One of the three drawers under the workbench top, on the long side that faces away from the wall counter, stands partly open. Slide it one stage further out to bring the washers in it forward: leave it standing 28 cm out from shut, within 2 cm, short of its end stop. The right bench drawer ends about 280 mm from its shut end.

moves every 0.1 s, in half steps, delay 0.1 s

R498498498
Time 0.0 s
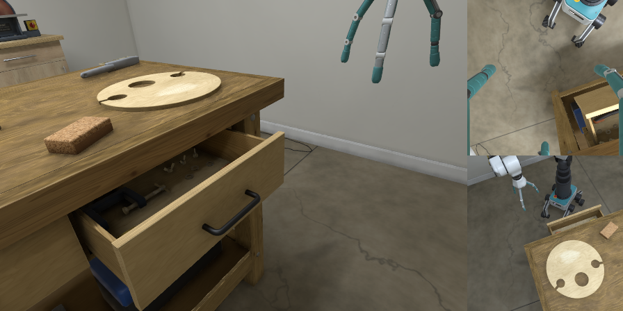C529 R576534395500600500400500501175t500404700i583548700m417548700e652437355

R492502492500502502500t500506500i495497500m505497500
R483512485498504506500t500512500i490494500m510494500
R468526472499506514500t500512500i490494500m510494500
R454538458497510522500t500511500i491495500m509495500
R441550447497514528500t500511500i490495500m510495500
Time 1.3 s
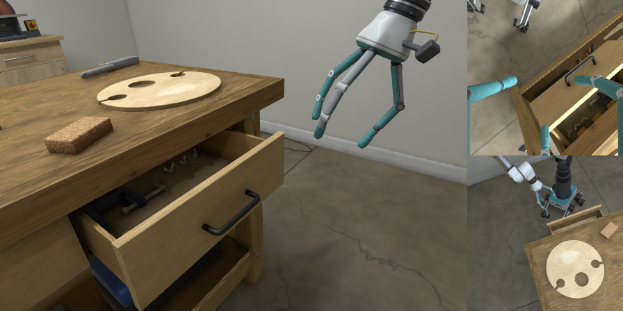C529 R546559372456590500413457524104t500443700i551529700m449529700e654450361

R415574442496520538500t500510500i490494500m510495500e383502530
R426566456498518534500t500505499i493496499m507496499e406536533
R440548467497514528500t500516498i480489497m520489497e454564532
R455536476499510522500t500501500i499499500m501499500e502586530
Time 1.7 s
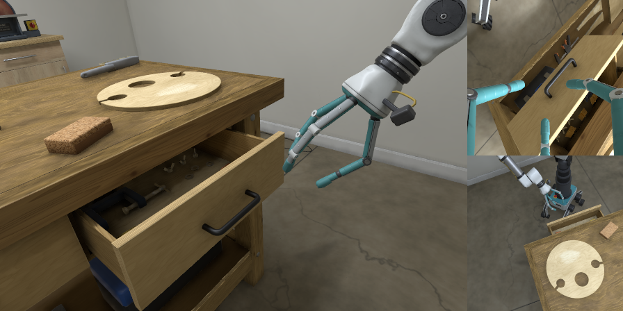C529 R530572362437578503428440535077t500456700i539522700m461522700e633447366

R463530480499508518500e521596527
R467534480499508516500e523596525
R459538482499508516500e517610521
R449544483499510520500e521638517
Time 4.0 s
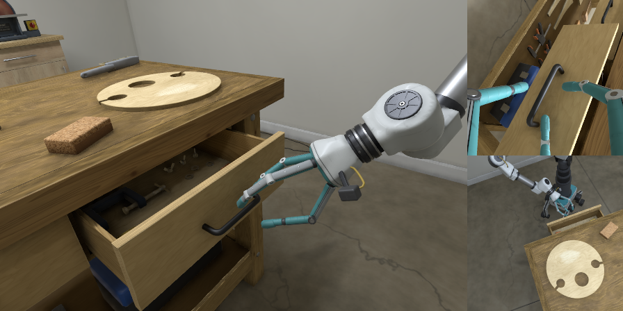C529 R508587357421560510449426543063t500462700i533519700m467519700e634490373

R454532502500500500500t500505500i495498500m505498500e466538500
R466526502t500505500i495498500m505498500
R476518499t500505500i495497500m505498500
R488508499t500505500i496497500m505497500
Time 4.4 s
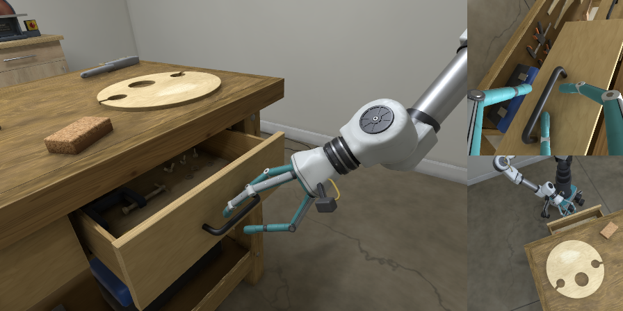C529 R501593358421560510449426543051t500469700i527516700m472516700e628496373

Rt500505500i496497500m505497500
Rt500505500i495497500m504497500
Rt500505500i495497500m504497500
Rt500505500i495497500m505497500
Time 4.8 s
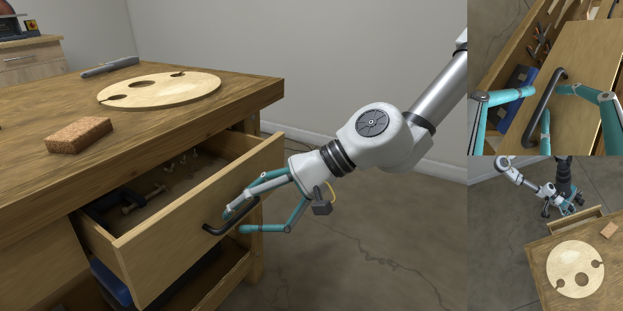C529 R500593358421560510449426543037t500475700i522512700m478513700e627498373

Rt500505500i495497500
Rt500505500i495498500m505498500
Rt500505500i495497500m505498500
Rt500505500i495497500m504497500
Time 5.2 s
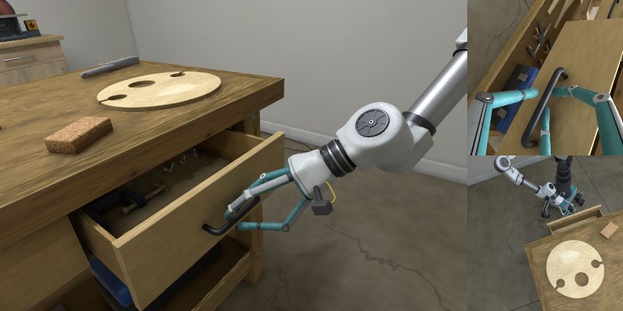C529 R500593358421560510449426543025t500482700i516510700m484510700e627498373

Rt500505500i495496500m504497500
Rt500505500i495496499m504497500
Rt500505500i494496499m505498500
Rt500505500i494495499m505498500
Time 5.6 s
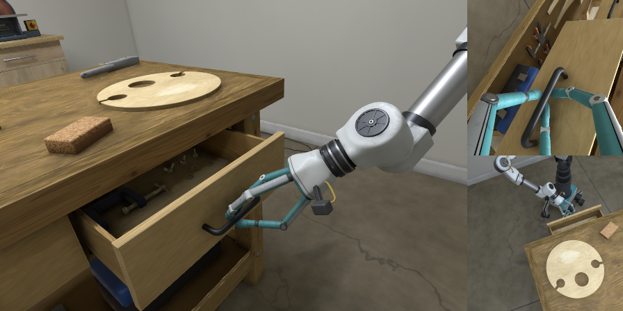C529 R500593358421560510449426543014t500488700i513508700m489506700e627498373

Rt500505500m505497500
Rt500501500i495495499m504497500
Ri494495499m504497500
Ri494494499m501499500
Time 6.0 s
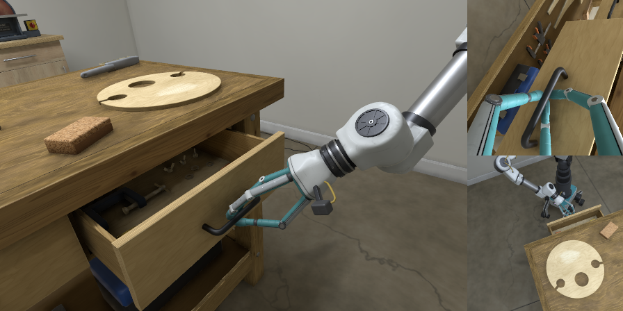C529 R500593358421560510449426543007t500491700i509508701m494504700e627498373

Ri494494499
R506500492t500507497i492493496m508495496
R513500485t500518493i479485489m522487489
R527500475t500528487i467477480m534480480
R540498464t500529486i465473476m537476476e546514494
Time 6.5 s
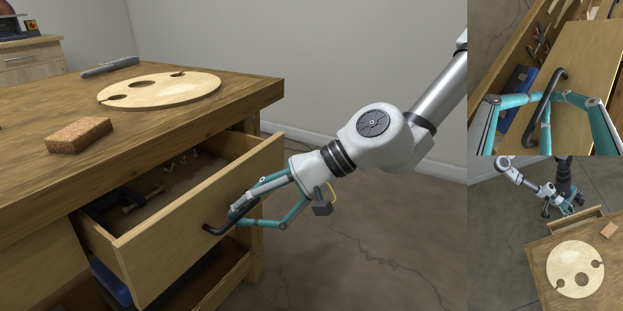C529 R500593357421560511449425543003t500493699i505508701m495504700e627498373

R552496453i467473478
R557496449498498500500i467475478m535478478
R561494447e563520487
R561494447e577534480
